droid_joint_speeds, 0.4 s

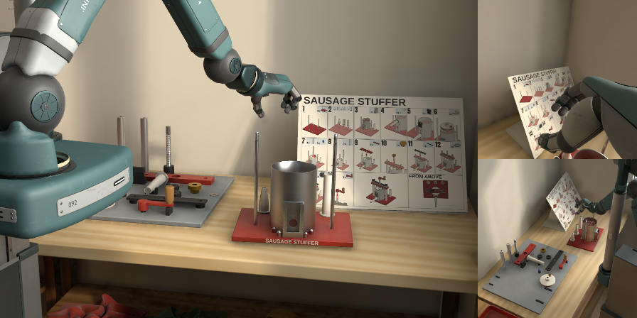R joints -68 27 116 -26 42, 267 597 1119, -18 62 -76, 80 54 26, 42, tips 15 16 124, 21 72 125, 4 75 125. Torso joints 730. Base. Camera 740 -845 1391, -35 90 -25, 93 36 1

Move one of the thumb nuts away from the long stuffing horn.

[-0.11, 0.09, -0.28, 0.50, -0.52, 0.51, 0.001, 0.000, -0.001, 0.000, -0.003, 0.000, 0.000, -0.003, 0.000, 0.000, 0.000, 0.000, 0.000]
